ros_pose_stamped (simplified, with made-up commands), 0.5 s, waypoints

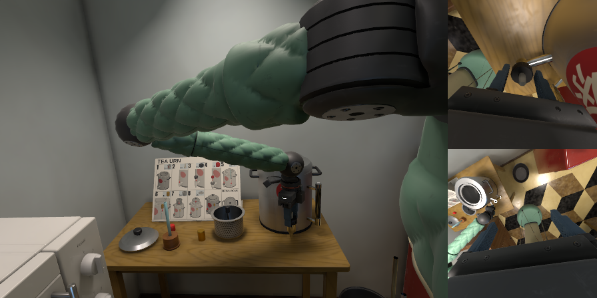R 687 1 704, 0 0 -100, 0 -100 0, 110. L 563 328 109, 0 0 -100, 93 -38 0, 51. Base. Camera -262 317 595, 93 27 -25, 26 -96 -8
right_pose: {position: {x: 0.6871, y: 0.0011, z: 0.7042}, orientation: {x: 1.000, y: 0.000, z: -0.001, w: 0.001}}
right_gripper: {position: 0.1100}
left_pose: {position: {x: 0.5633, y: 0.3276, z: 0.1087}, orientation: {x: 0.830, y: 0.558, z: 0.000, w: 0.001}}
left_gripper: {position: 0.0508}
base: {forward: 0.0000, left: 0.0000, turn_left: 0.000}

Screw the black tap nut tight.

right_pose: {position: {x: 0.6878, y: 0.0008, z: 0.7042}, orientation: {x: 1.000, y: 0.000, z: -0.001, w: 0.001}}
left_pose: {position: {x: 0.5639, y: 0.3280, z: 0.1096}, orientation: {x: 0.830, y: 0.557, z: 0.001, w: 0.001}}
left_gripper: {position: 0.0310}
base: {forward: 0.0000, left: 0.0004, turn_left: 0.000}
